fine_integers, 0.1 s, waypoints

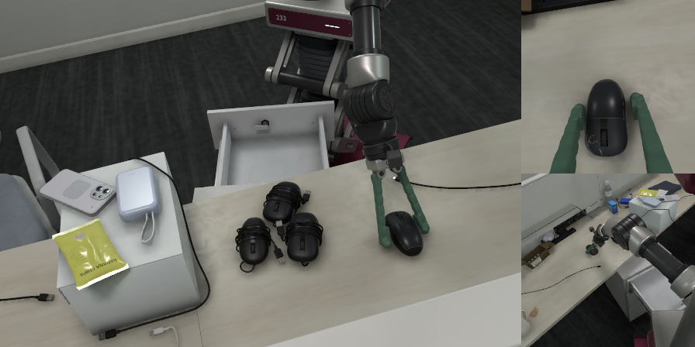R 688 503 767, 37 46 -81, 78 -63 0, 66. Camera 1297 636 1514, -58 -44 -69, -51 85 -11
68778,50294,76712,-24893,-11901,-8071,6608

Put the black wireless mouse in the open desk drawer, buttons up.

68544,50467,76571,-24981,-11860,-8083,4725
